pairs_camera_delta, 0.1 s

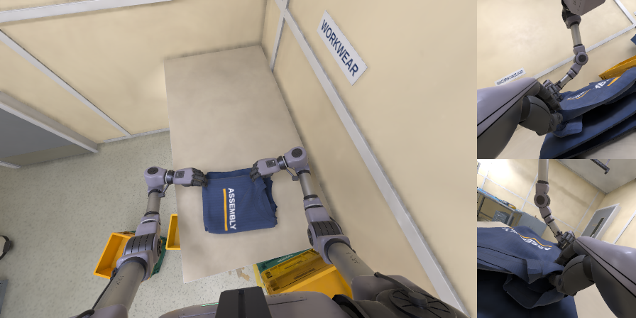R 83 97 773, -45 52 73, -88 -8 -48, 1, tips 16 42 123, 21 58 125, 5 57 125, -11 51 120, -29 52 109. L -168 123 764, 71 34 62, -70 33 63, 0, tips 16 -47 121, 21 -59 126, 5 -58 126, -11 -50 122, -29 -51 109. Base. Camera 834, 0 -36 -93

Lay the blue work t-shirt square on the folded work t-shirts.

R: position x=+0 y=-10 z=+5 rotation rx=+0.5 ry=-0.8 rz=+0.8 grip=-1 thumb thumb_x=+6 thumb_y=+38 thumb_z=-24 index index_x=-2 index_y=-25 index_z=-12 middle middle_x=+0 middle_y=-12 middle_z=-6 ring ring_x=+1 ring_y=-3 ring_z=-1 little little_x=+0 little_y=+0 little_z=+0 | L: position x=-1 y=-10 z=+4 rotation rx=+0.5 ry=-0.5 rz=+0.2 thumb thumb_x=+5 thumb_y=-32 thumb_z=-21 index index_x=-2 index_y=+27 index_z=-13 middle middle_x=+0 middle_y=+14 middle_z=-7 ring ring_x=+0 ring_y=+0 ring_z=+0 little little_x=+0 little_y=+0 little_z=+0 | base forward=+0 left=+0 turn_left=+0.0
